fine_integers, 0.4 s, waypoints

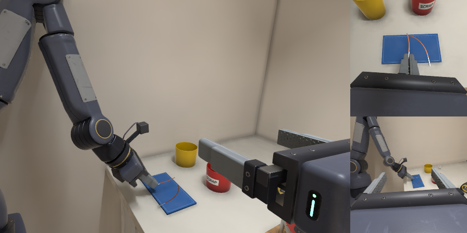R 451 -72 288, -6 99 -10, 100 6 -2, 110. L 432 251 38, 66 9 -75, 6 -100 -7, 2. Camera 277 -252 384, 37 88 -28, 93 -37 6
45095,-7193,28782,-12451,-13014,-11044,11000,43216,25143,3763,-28564,-522,-10771,152

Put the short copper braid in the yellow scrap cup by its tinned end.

45071,-7203,28800,-12451,-13021,-11052,11000,46654,28712,8177,-26697,6282,-10172,24
